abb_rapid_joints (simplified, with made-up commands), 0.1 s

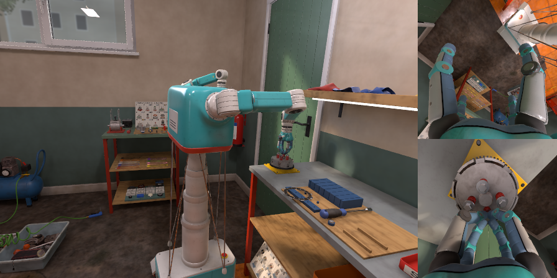R joints 92 27 -98 70 -77 67 164, 523 -83 95, 0 1 -100, 28 96 1, 6, tips 0 -9 121, 9 0 121, 0 11 122, -9 0 122. L joints 52 93 -20 129 -65 106 -34, 299 363 330, 0 0 -100, 0 -100 0, 126, tips 0 73 123, 73 0 123, 0 -73 123, -73 0 123. Torso joints 469. Base. Camera -366 -1096 482, 36 90 -24, 93 -36 3
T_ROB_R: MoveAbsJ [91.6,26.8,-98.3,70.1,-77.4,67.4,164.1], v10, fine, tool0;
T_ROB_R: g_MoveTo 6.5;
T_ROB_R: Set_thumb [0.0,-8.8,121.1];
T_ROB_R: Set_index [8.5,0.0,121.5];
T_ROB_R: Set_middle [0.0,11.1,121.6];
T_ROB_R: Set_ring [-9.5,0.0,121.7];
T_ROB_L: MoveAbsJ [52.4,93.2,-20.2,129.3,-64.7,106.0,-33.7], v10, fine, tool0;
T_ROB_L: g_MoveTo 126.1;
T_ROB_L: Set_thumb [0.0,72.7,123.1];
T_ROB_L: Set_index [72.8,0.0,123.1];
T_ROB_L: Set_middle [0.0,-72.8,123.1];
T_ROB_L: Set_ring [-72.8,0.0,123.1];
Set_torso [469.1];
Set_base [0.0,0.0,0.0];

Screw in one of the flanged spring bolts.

T_ROB_R: MoveAbsJ [91.6,26.4,-98.5,69.5,-77.1,67.9,164.7], v30, fine, tool0;
T_ROB_R: g_MoveTo 0.0;
T_ROB_R: Set_thumb [0.0,12.1,106.2];
T_ROB_R: Set_index [-19.4,0.0,97.5];
T_ROB_R: Set_middle [0.0,-18.9,96.6];
T_ROB_R: Set_ring [20.5,0.0,96.7];
T_ROB_L: MoveAbsJ [52.5,93.0,-20.3,129.3,-64.7,106.1,-33.6], v10, fine, tool0;
